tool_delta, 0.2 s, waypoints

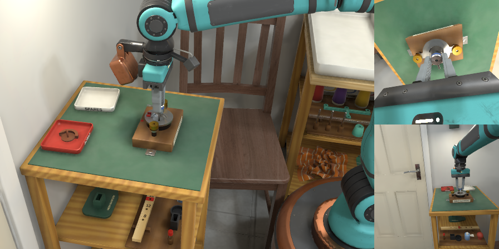R -51 591 855, 0 100 0, -18 0 -98, 26. Camera 1523, 2 61 79, 100 -3 0

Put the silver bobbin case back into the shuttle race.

R500499511500500500474
